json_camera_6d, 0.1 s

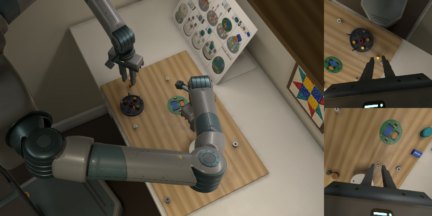R 131 64 1683, 2 52 86, 73 -59 34, 28. L -132 -112 1795, 2 52 85, -88 -40 27, 29. Base. Camera 1534, -2 -52 -86
{"right": {"position": [0.131, 0.064, 1.683], "rotation": [-0.680, -0.619, 0.393, 0.733, -0.591, 0.337], "gripper": 0.028}, "left": {"position": [-0.132, -0.112, 1.795], "rotation": [-0.477, 0.757, -0.446, -0.878, -0.397, 0.266], "gripper": 0.029}, "base": [0.000, 0.000, 0.000]}

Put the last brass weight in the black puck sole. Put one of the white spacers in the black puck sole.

{"right": {"position": [0.132, 0.074, 1.701], "rotation": [-0.680, -0.619, 0.393, 0.733, -0.591, 0.337], "gripper": 0.028}, "left": {"position": [-0.131, -0.104, 1.812], "rotation": [-0.477, 0.757, -0.446, -0.878, -0.397, 0.266], "gripper": 0.029}, "base": [0.000, 0.000, 0.000]}
